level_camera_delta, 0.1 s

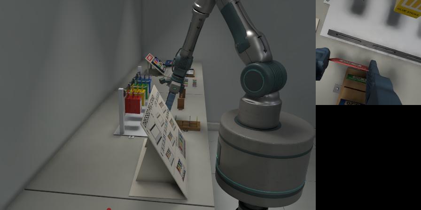R 55 511 1367, -29 96 4, 12 -1 99, 69. Base. Camera 611, 0 34 94, 100 -1 0

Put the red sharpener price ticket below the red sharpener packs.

R471512493500500501495 B500500500
